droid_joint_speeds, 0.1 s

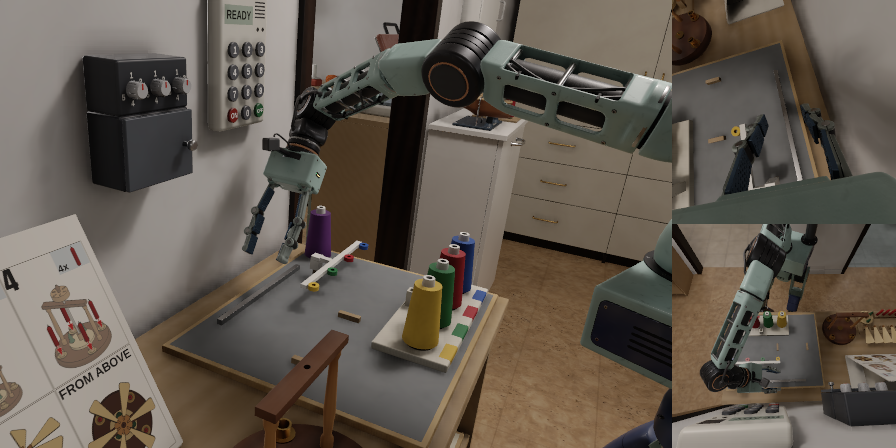R joints -20 75 -32 47 -115 -85 -127, 641 237 101, -22 52 -82, 92 40 1, 60. Torso joints 369. Base. Camera -120 765 499, 69 -63 -35, -65 -76 8

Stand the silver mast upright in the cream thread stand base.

[0.05, 0.08, 0.01, -0.14, 0.00, -0.04, 0.05, 0.56, 0.000, -0.014, 0.006, 0.00]
